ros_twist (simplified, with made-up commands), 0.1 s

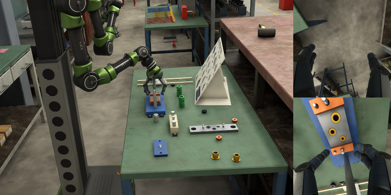R 423 -7 56, -2 1 -100, -98 18 2, 63, tips 0 -41 145, 12 42 147, -12 38 147. L 100 620 254, -6 15 -99, -91 39 12, 126, tips 0 75 145, 12 -74 147, -12 -74 147. Base. Camera 462 -1755 822, -5 91 -41, 100 2 -6

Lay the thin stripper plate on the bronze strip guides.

right_twist: {linear: {x: 0.000, y: 0.000, z: 0.000}, angular: {x: 0.00, y: 0.00, z: 0.00}}
right_gripper: {position: 0.065}
right_thumb: {thumb_x: 0.000, thumb_y: 0.000, thumb_z: 0.000}
right_index: {index_x: 0.000, index_y: 0.000, index_z: 0.000}
right_middle: {middle_x: 0.000, middle_y: 0.012, middle_z: 0.000}
left_twist: {linear: {x: 0.000, y: 0.000, z: 0.000}, angular: {x: 0.00, y: 0.00, z: 0.00}}
left_gripper: {position: 0.126}
left_thumb: {thumb_x: 0.000, thumb_y: 0.000, thumb_z: 0.000}
left_index: {index_x: 0.000, index_y: 0.000, index_z: 0.000}
left_middle: {middle_x: 0.000, middle_y: 0.000, middle_z: 0.000}
cmd_vel: {linear: {x: 0.000, y: 0.000}, angular: {z: 0.00}}
